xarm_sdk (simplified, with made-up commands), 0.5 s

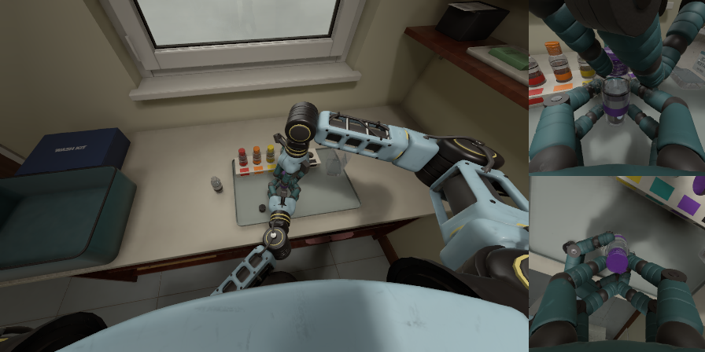R 419 -137 128, 0 0 -100, 43 -90 0, 17, tips 18 -16 130, 19 17 131, -19 5 127, -19 -5 127. L 434 -129 73, 93 -31 -19, -31 -95 1, 25, tips 19 20 130, 19 -21 131, -19 -23 131, -19 20 130. Base. Head -8 56. Camera 123 -12 604, 55 -8 -83, -14 -99 0
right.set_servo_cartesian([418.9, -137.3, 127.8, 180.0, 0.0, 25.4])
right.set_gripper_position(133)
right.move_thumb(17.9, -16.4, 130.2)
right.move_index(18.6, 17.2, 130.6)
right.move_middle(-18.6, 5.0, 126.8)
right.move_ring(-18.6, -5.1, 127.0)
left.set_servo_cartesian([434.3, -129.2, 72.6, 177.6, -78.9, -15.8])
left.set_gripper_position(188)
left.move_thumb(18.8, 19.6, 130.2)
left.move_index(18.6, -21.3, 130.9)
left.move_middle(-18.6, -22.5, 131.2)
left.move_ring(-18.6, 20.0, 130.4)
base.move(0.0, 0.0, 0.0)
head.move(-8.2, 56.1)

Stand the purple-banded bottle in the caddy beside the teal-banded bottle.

right.set_servo_cartesian([438.2, -149.3, 140.4, 180.1, 0.0, 28.9])
right.set_gripper_position(19)
right.move_thumb(18.3, 3.7, 121.1)
right.move_index(18.6, -13.7, 114.6)
right.move_middle(-18.6, -13.0, 115.8)
right.move_ring(-18.6, 12.9, 116.0)
left.set_servo_cartesian([411.5, -118.4, 77.1, 177.7, -79.0, -15.7])
left.set_gripper_position(420)
left.move_thumb(18.8, 35.3, 130.9)
left.move_index(18.6, -36.7, 130.8)
left.move_middle(-18.6, -35.4, 131.2)
left.move_ring(-18.6, 36.1, 131.4)
base.move(-0.2, -0.2, 0.0)
